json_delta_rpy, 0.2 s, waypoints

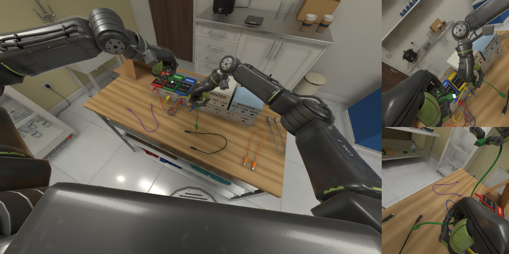R 513 28 141, -18 2 -98, 4 100 1, 0, tips 18 38 106, 19 51 108, 7 46 62, -10 44 55, -22 42 50. L 497 143 302, 14 -4 -99, -80 58 -14, 2, tips 17 -34 107, 18 -57 109, 7 -45 62, -10 -43 56, -22 -42 51. Base. Head 7 57. Camera 94 10 603, 54 7 -84, 12 -99 0

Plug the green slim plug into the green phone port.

{"right": {"position": {"x": 0.2, "y": -0.2, "z": -0.1}, "thumb": {"thumb_x": 0.4, "thumb_y": 9.6, "thumb_z": -4.8}, "index": {"index_x": 2.2, "index_y": -9.4, "index_z": -5.9}, "middle": {"middle_x": 0.0, "middle_y": 0.1, "middle_z": -0.6}, "ring": {"ring_x": -0.1, "ring_y": 0.2, "ring_z": -0.4}, "little": {"little_x": 0.4, "little_y": 0.0, "little_z": 0.1}}, "left": {"position": {"x": 2.1, "y": 2.3, "z": 2.0}, "rotation": {"roll": -2.0, "pitch": 0.7, "yaw": 13.8}, "grip": 0.00, "thumb": {"thumb_x": 2.9, "thumb_y": -21.8, "thumb_z": -13.5}, "index": {"index_x": 5.3, "index_y": 21.0, "index_z": -16.9}, "middle": {"middle_x": 0.0, "middle_y": 0.4, "middle_z": 0.5}, "ring": {"ring_x": -0.3, "ring_y": 0.5, "ring_z": 0.3}, "little": {"little_x": 0.5, "little_y": 0.1, "little_z": 0.2}}, "base": {"forward": -0.1, "left": 0.0, "turn_left": 0.0}}
